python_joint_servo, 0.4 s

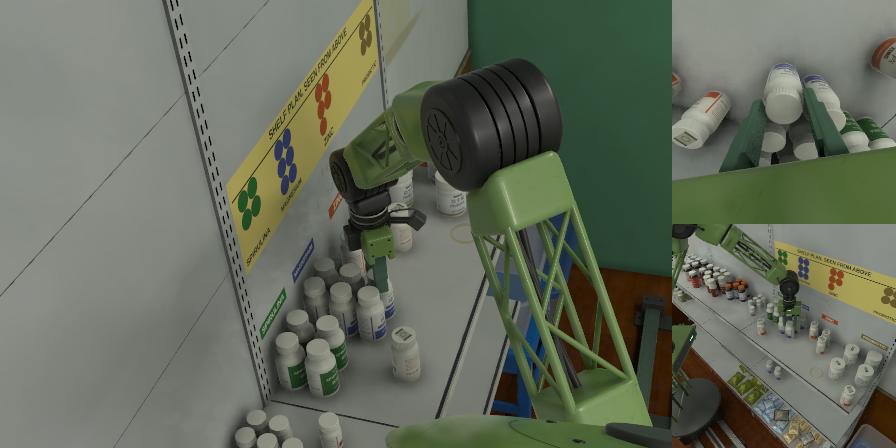R joints -2 30 102 0 48 -80, 820 32 80, 0 0 -100, -99 13 0, 44. Torso joints 616. Base. Camera -299 449 1145, 75 -24 -61, -38 -92 -11
arm.servo_j([-0.043, 0.532, 1.777, -0.003, 0.837, -1.396])
arm.gripper.move(0.044)
torso.move(0.616)
base.move(0.000, 0.000, 0.000)

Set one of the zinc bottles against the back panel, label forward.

arm.servo_j([-0.043, 0.528, 1.773, -0.003, 0.843, -1.396])
